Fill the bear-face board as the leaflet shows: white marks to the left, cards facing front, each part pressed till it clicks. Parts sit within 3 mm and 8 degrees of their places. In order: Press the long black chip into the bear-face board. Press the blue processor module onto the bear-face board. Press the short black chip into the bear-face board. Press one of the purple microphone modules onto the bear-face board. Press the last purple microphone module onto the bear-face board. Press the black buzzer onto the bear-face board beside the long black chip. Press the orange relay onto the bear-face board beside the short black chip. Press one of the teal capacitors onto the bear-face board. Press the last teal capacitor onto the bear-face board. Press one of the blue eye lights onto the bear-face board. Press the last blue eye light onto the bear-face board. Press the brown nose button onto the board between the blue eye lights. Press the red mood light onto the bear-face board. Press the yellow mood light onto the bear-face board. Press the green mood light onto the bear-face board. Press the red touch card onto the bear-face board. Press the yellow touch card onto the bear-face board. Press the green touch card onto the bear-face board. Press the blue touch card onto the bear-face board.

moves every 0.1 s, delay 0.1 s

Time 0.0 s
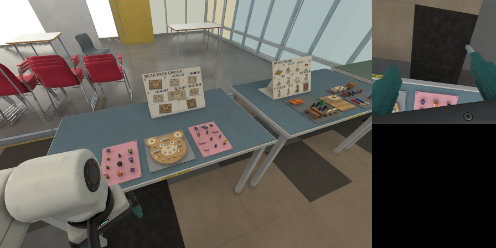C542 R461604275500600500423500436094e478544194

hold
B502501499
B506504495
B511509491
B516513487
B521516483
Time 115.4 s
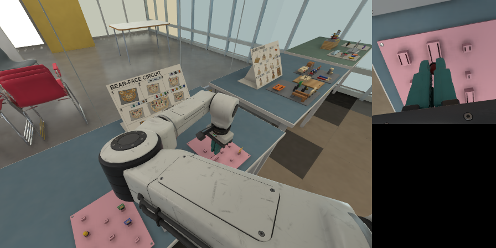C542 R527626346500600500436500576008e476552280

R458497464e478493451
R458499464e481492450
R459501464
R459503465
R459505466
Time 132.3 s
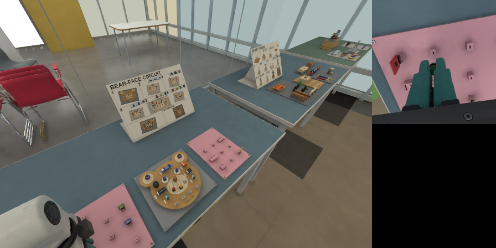C542 R436629271500600500435500576008e475549201

R542489533e494496511
R544492534
R544494534
R544496535
R545498535e491502528
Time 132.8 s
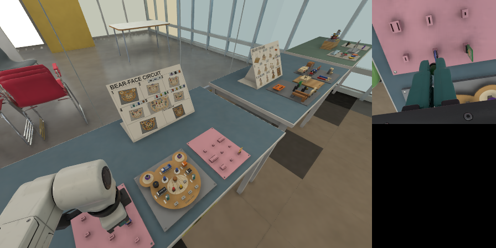C542 R458624288500600500435500576008e471549210

R545499535
R544500534
R544502534
R544504534
R544506534
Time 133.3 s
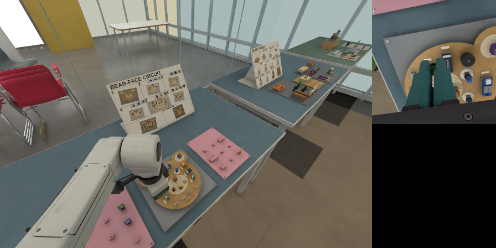C542 R481625307500600500435500576008e468553229

R541509532e500510542
R534512527
R525515520
R514514511
R506512504
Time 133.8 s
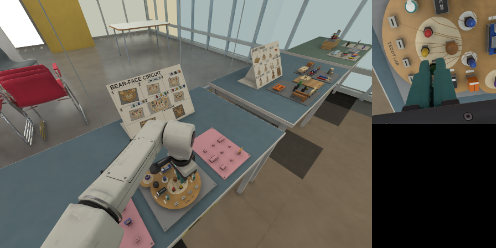C542 R499631321500600500435500576008e469559245

R501507500
hold
hold
R500500500
R500501500
R500503499
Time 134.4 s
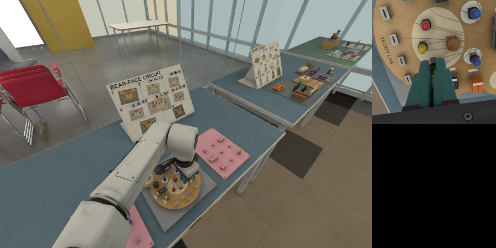C542 R499634321500600500435500576008e469560245

R500504499
R500505500
R500506500
R500507500
R500507500
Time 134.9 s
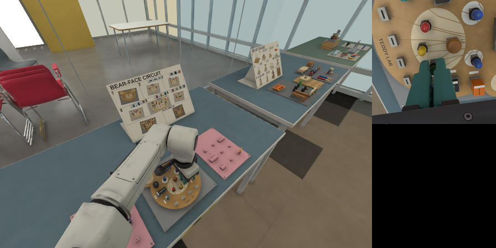C542 R499635321500600500435500576008e470561245

R500507500
hold
hold
R500502500500500501510
R500500500500500501509
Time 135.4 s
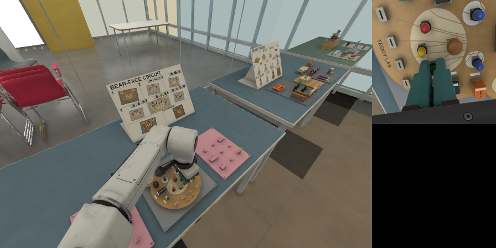C542 R499636321500600500435500576008e470562246

R500499500
hold
hold
hold
hold
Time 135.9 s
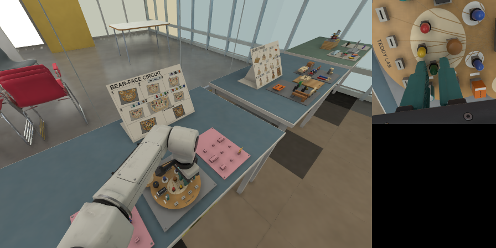C542 R499636321500600500435500576017e470562246

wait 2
R500494500
R500488499
R497481496
R492477491
R482477481
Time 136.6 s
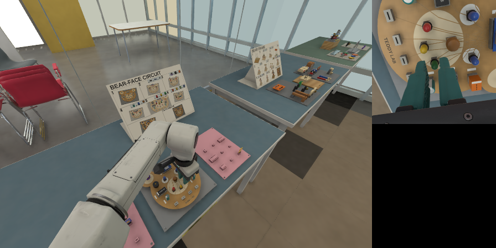C542 R498629319499600500435499576017e468558243

R472480471e495482462
R467485464e497481454
R465489461
R464492461
R463494460
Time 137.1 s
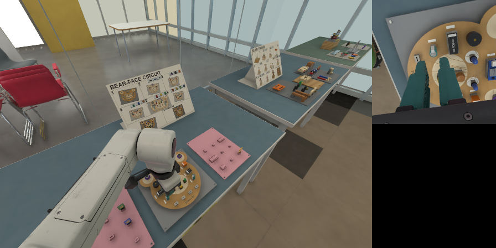C542 R481621301500600500436499576017e468549220

R464496460
R464498460e511489461
R463499461
R463501461
R464502460
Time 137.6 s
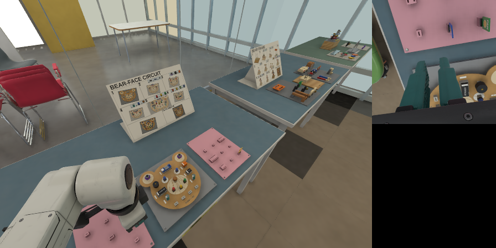C542 R462620280500600500435500576017e475545200

R464503460
R464506461500501500500e512497478
R466509463e510498483
R471511469
R478512476
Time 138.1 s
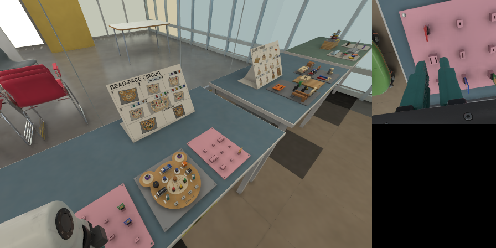C542 R444624260500600500436500577017e481545189

R487513486
R495511494
R499506499
hold
hold
